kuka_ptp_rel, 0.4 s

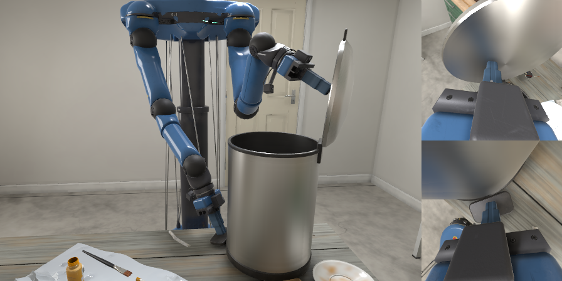R joints -25 32 37 16 -45 -35, 605 77 32, 29 36 -89, 77 -64 0, 0. L joints -2 36 101 -38 -87 28, 704 330 488, 63 59 -50, 68 -73 0, 0. Torso joints 739. Camera 1375 -11 529, -97 7 -25, 7 100 0

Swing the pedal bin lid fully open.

R: PTP_REL {A1 0.22, A2 -6.90, A3 20.04, A4 -2.87, A5 -12.48, A6 4.21}
R: GRIP(0.4)
L: PTP_REL {A1 -4.19, A2 -3.94, A3 10.64, A4 -3.47, A5 -6.38, A6 -2.03}
L: GRIP(40.0)
